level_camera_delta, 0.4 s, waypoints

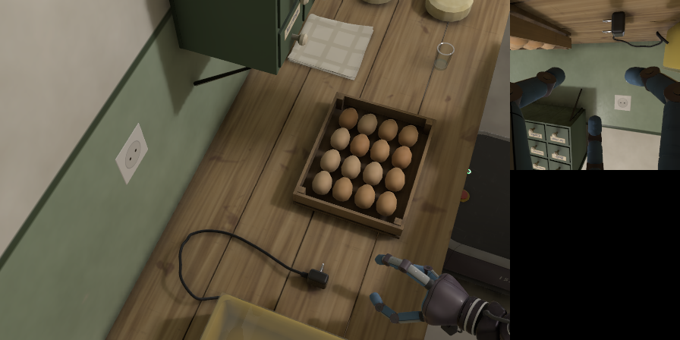R 197 1017 401, -75 33 57, -66 -47 -59, 74, tips 0 -45 146, 39 23 147, -39 23 147. Camera 1139, -4 85 53, 100 4 0

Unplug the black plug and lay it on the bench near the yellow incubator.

done
